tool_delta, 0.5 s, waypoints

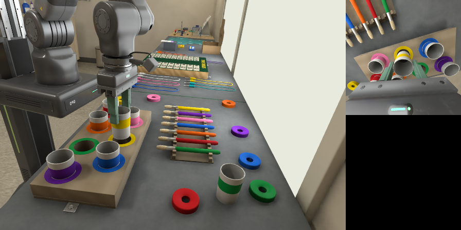R -119 264 502, 0 100 0, -29 0 -96, 51. Camera 382, 3 46 89, 100 -7 0

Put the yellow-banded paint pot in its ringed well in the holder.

R501500530500500500496
